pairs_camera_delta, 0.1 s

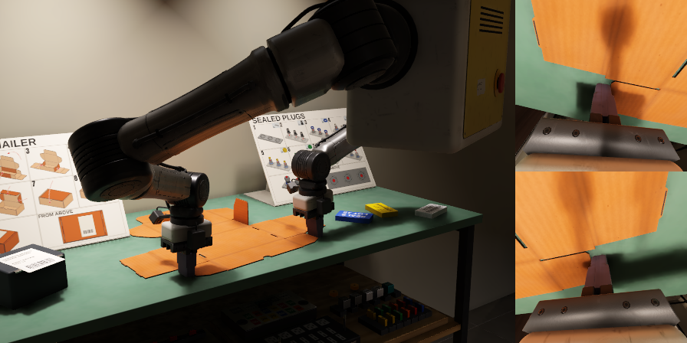R 146 151 1330, 9 96 26, 78 -22 58, 0. L -150 206 1107, -3 99 16, 78 -8 62, 0. Base. Camera 442, -2 -98 -21

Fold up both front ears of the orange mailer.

R: position x=-5 y=-3 z=-4 rotation rx=-0.2 ry=-0.2 rz=+0.2 | L: position x=+2 y=-5 z=+1 rotation rx=+0.0 ry=+0.2 rz=-0.1 | base forward=+0 left=+0 turn_left=+0.0
